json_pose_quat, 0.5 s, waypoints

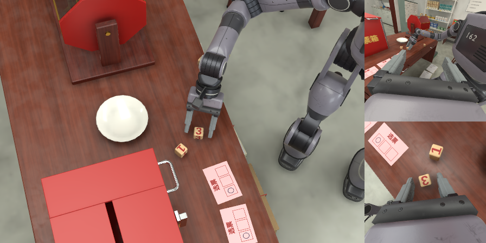R 464 -451 789, 52 13 -85, 25 -97 0, 58. L 435 105 1062, -26 -96 -14, -96 27 -5, 94. Camera 1105 -247 2222, -40 -16 -90, -46 89 4
{"right": {"position": [0.464, -0.451, 0.789], "rotation": [0.033, -0.953, -0.122, -0.276], "gripper": 0.058}, "left": {"position": [0.435, 0.105, 1.062], "rotation": [0.512, 0.444, -0.609, 0.413], "gripper": 0.094}}

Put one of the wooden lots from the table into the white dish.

{"right": {"position": [0.467, -0.449, 0.781], "rotation": [0.033, -0.952, -0.123, -0.277], "gripper": 0.018}}
